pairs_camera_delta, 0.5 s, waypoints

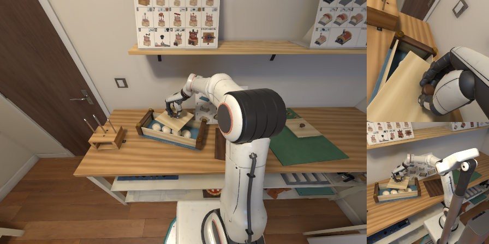R -60 -47 835, 1 72 69, -81 -39 42, 19, tips 21 47 176, 34 85 178, 8 91 178, -15 61 80, -31 60 72. Base. Head 0 44. Camera 1615, 0 -72 -70

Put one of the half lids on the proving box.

position x=-111 y=+8 z=+37 rotation rx=-0.6 ry=-14.3 rz=-12.5 grip=-15 thumb thumb_x=+4 thumb_y=+32 thumb_z=-12 index index_x=-3 index_y=-17 index_z=-6 middle middle_x=+0 middle_y=-17 middle_z=-7 ring ring_x=+0 ring_y=+0 ring_z=+0 little little_x=+1 little_y=+0 little_z=+0
